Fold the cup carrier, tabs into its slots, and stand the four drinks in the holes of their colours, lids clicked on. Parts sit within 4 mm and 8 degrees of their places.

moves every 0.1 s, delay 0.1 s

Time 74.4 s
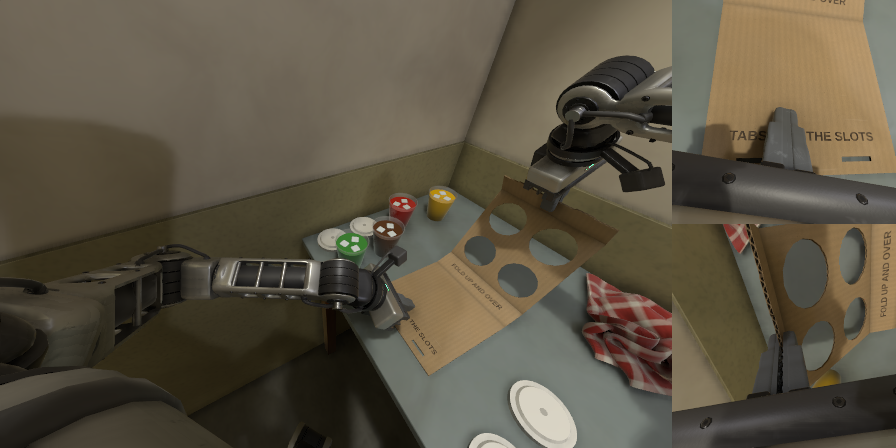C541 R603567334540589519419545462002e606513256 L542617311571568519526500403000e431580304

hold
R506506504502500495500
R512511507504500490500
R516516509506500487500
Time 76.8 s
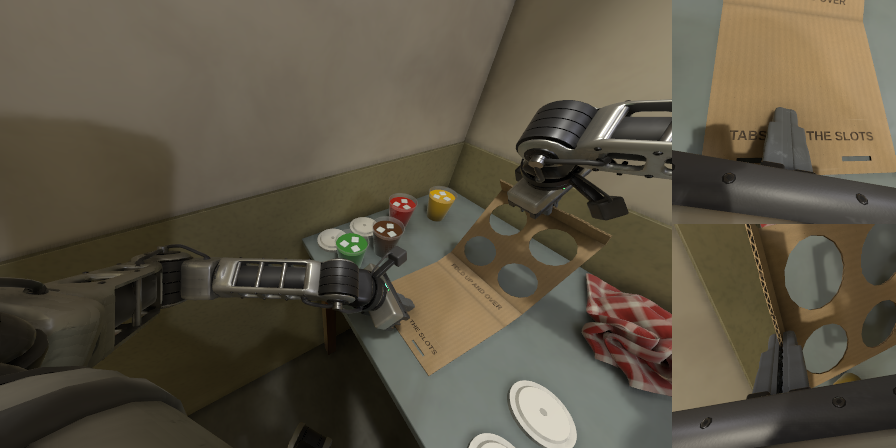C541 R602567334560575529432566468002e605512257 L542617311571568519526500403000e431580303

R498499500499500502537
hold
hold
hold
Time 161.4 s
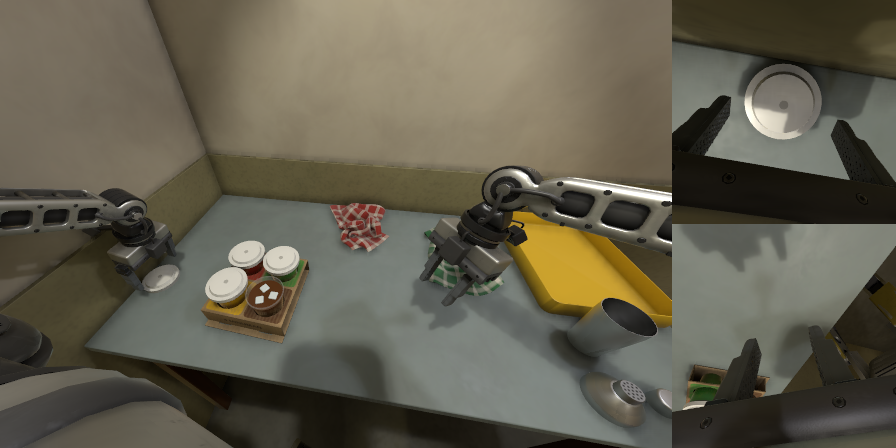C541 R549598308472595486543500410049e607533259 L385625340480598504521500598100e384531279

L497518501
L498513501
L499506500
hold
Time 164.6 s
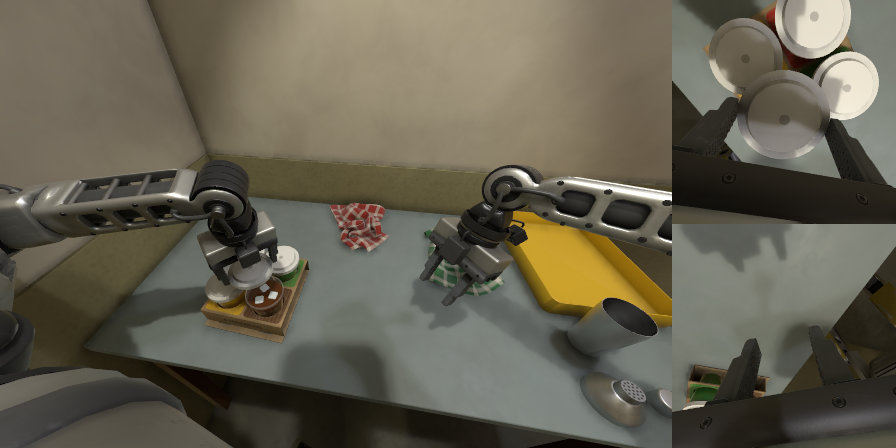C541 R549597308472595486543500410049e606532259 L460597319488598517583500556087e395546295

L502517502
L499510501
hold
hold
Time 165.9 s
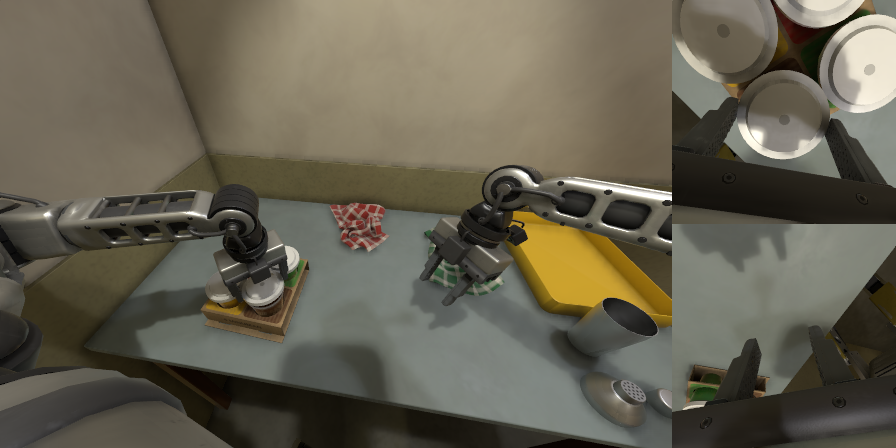C541 R549597308472595486543499410049e607532259 L463608317495600508584499554087e396550295

L502502497503500502500
L501504498506500504500
L500504500507500505500
L500504501506500504500
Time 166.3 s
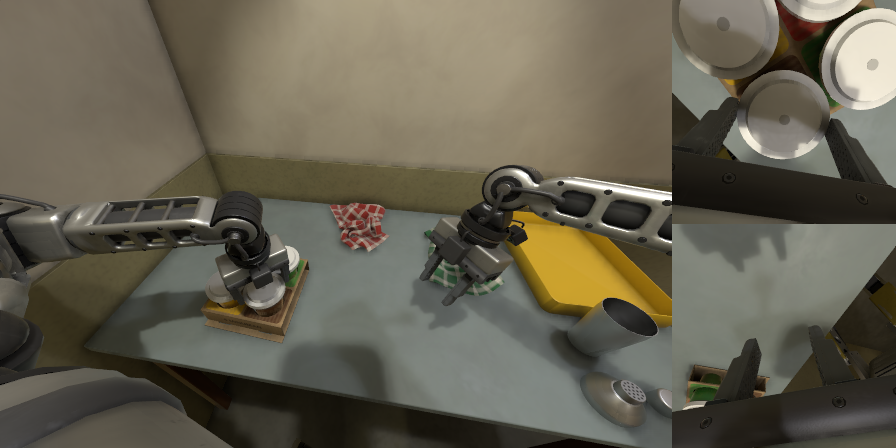C541 R549597308472595486543499410049e607532259 L464609316493599512584499554087e397552296

hold
L500502500501500501500
hold
hold
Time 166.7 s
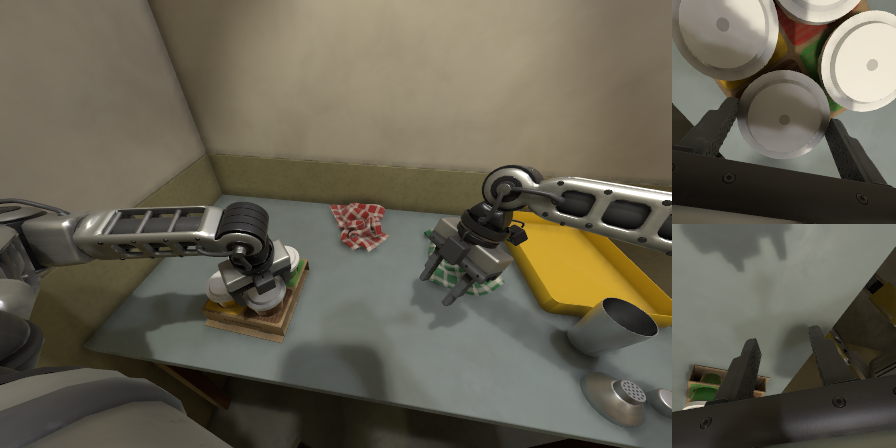C541 R549597308472595486543499410049e607533259 L464610316489598518584500554087e399554297

hold
L500500500500500500510
L500500500500500500508
hold
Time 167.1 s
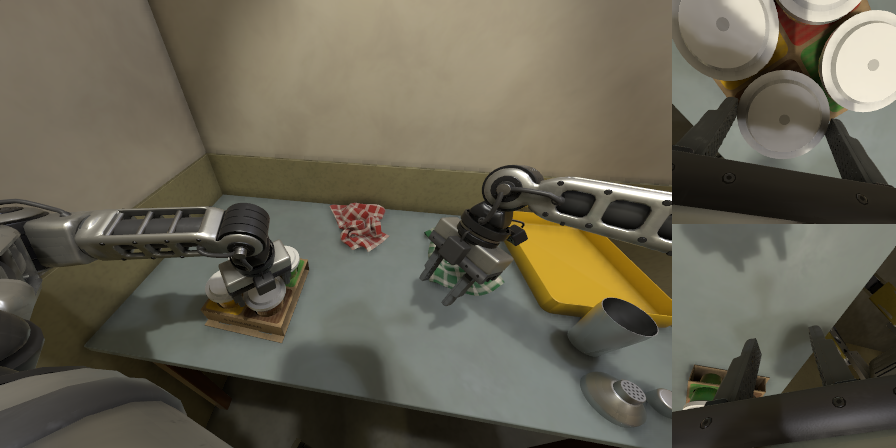C541 R549597308472595486543499410049e607532259 L464610316489598518584500554096e399554297

hold
L500499500499500499500
L500497500496500497500
L500495501493500496500
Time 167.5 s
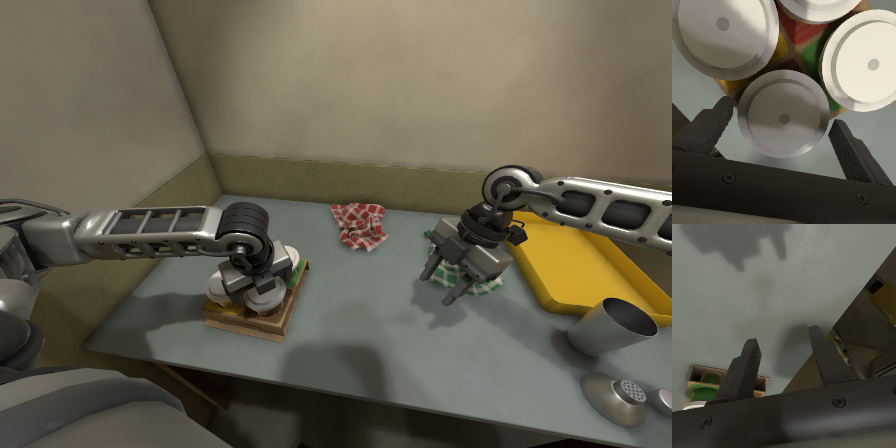C541 R549597308472595486543499410049e607532259 L464610316490598517584500554095e398554297

L500494501491500494500
L500494500490500494500
L500494500491500495500
L500496500494500496460
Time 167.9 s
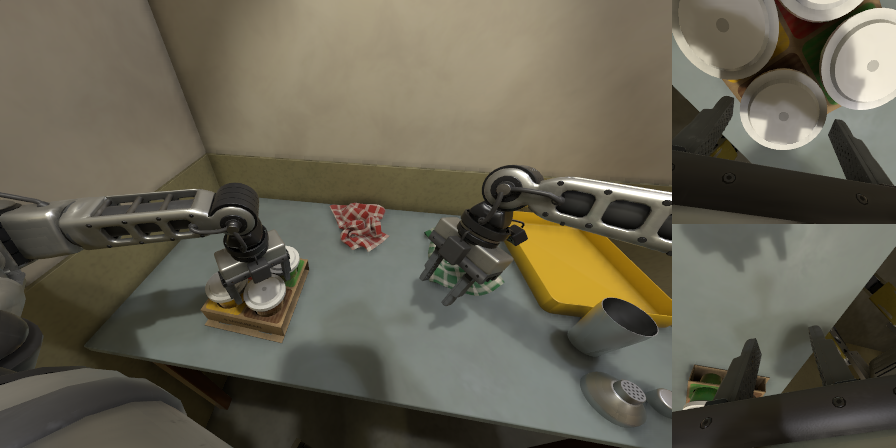C541 R549597308472595486543499410049e607533259 L464608316497600503584500554095e396550295

L500499501498500498460
L500502500500500500464
L500504500
L500507500
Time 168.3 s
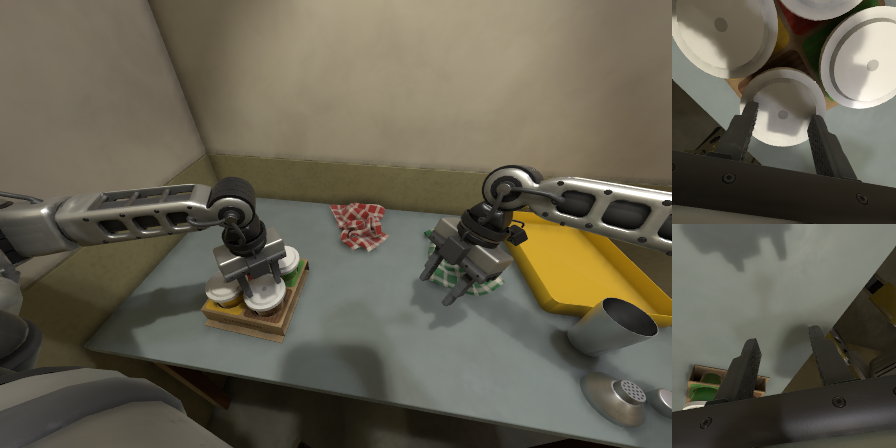C541 R549597308472595486543499410049e607532259 L464608316500600500584500554050e395549295

L500509500
L500510500
L499514500
L500515500
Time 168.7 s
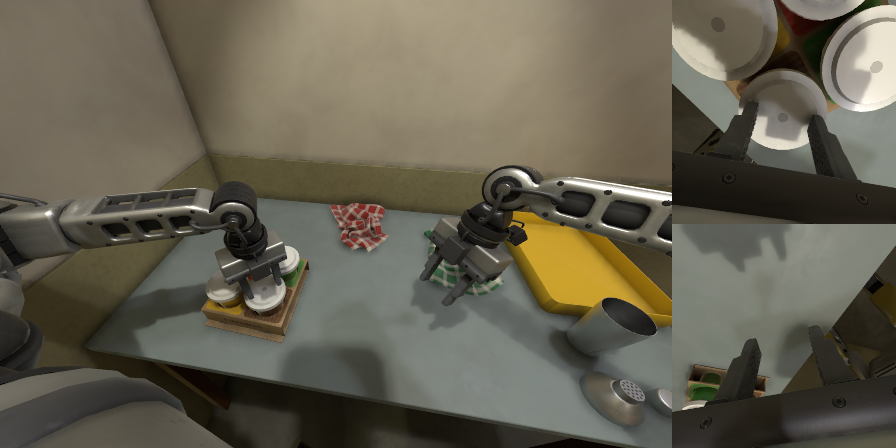C541 R549597309472595487543500410049e607533259 L464609317500600500584500554050e395550295

hold
hold
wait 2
L499508500
L498499501500500499540
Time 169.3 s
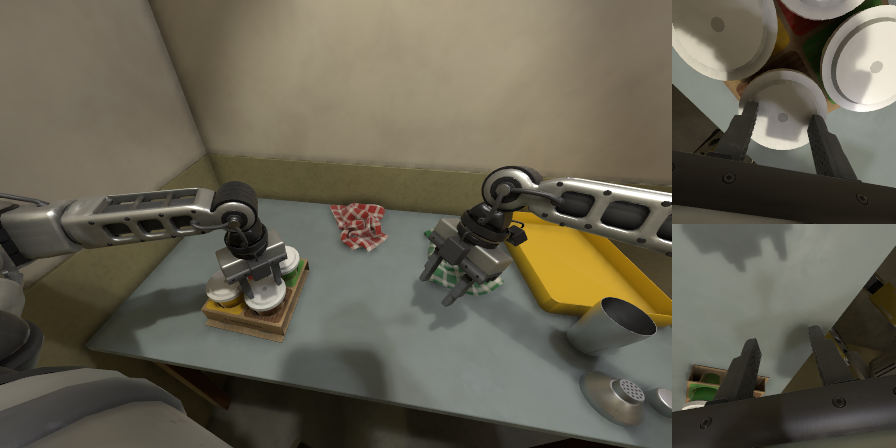C541 R549597309472595487543500410049e607533260 L464609317499600500584500554050e396550296

L491484504
L482471510
L470474516
L460484523
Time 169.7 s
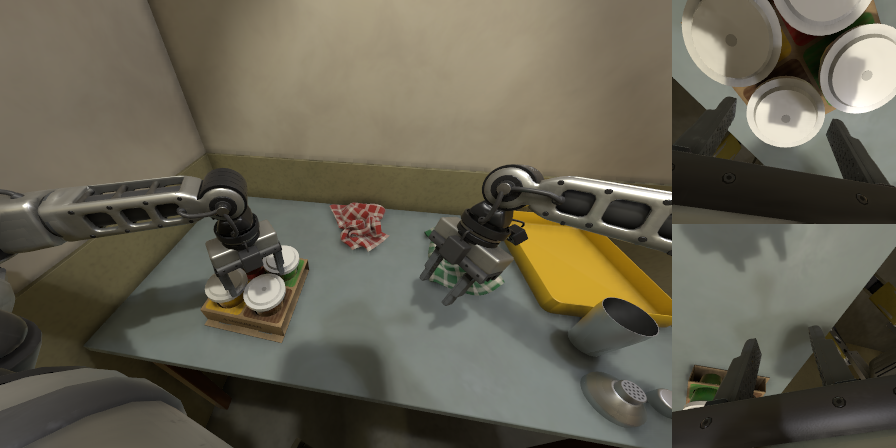C541 R549597308472595486543499410049e607532259 L460603319500600500584500554090e393545293

L455492525
L454495526
L453496526
L453496526
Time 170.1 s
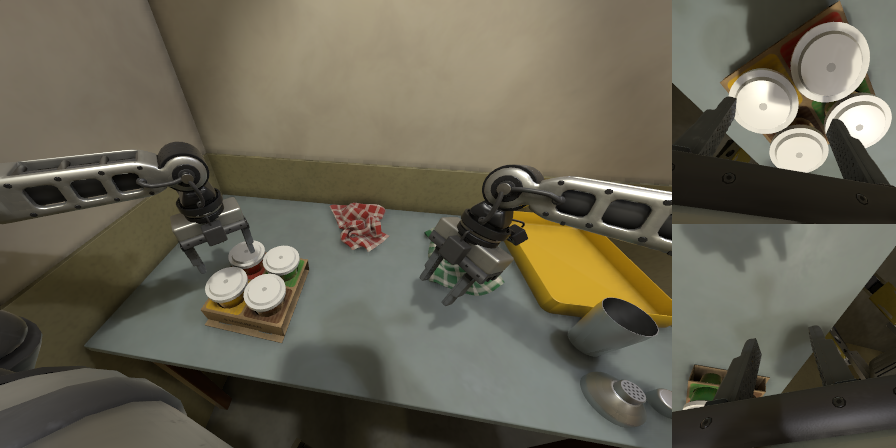C541 R549597308472595486543500410049e607532259 L442598329500600500584500554090e386535284

L454496526
L454496526
L455497525500500501500
L458497523
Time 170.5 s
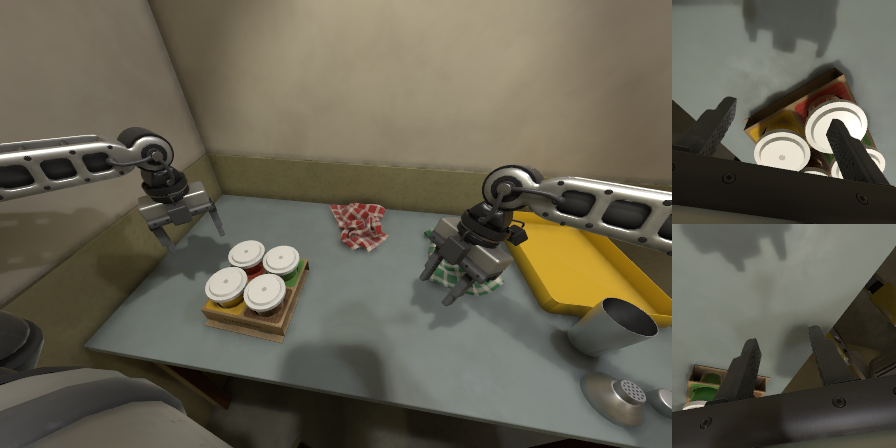C541 R549597308472595486543500410049e607532259 L421596340501600500584499554090e384530279

L468498518
L479498512
L490499505
hold
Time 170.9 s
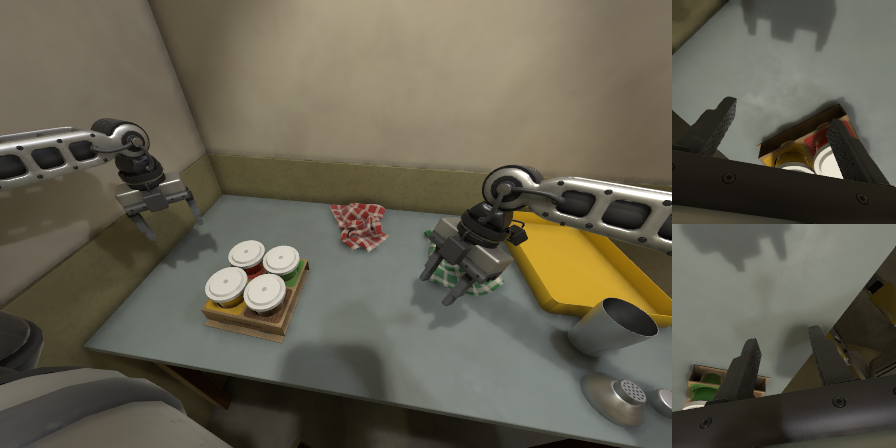C541 R549597308472595486543499410049e607532259 L407595348500600500584500554090e384531280

L500500500
hold
hold
hold
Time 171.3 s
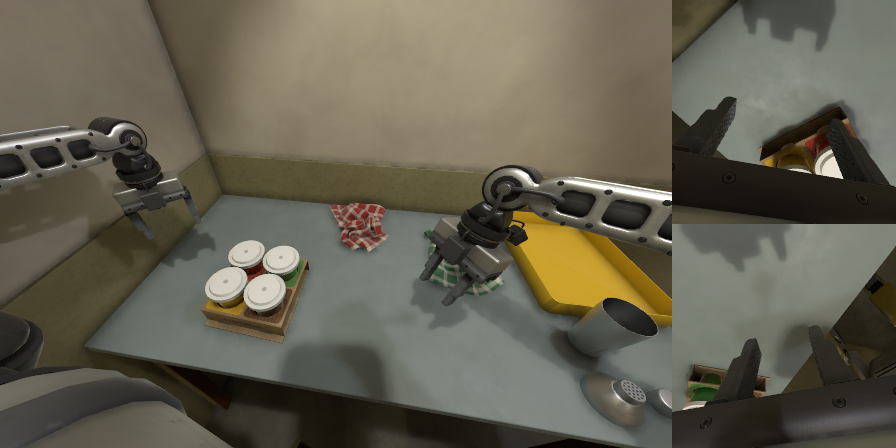C541 R549597308472595486543499410049e607532259 L406595349500600500584500554090e384531280

hold
hold
hold
hold
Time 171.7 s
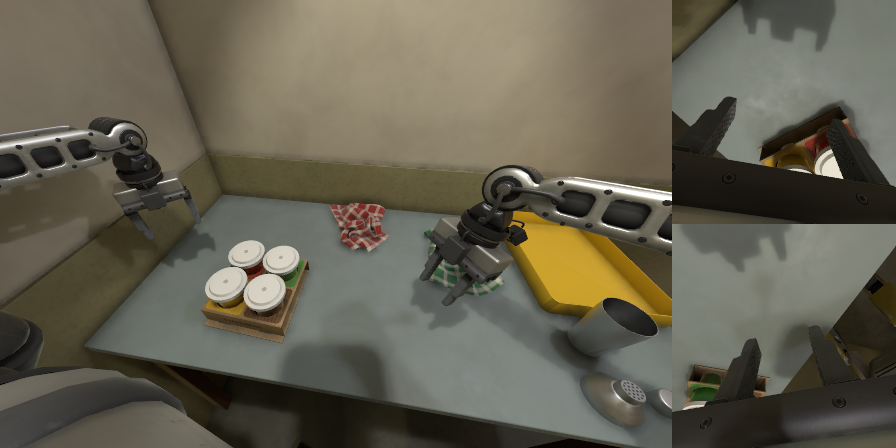C541 R549597308472595486543499410049e607532259 L407595349500600500584500554090e384531280

done
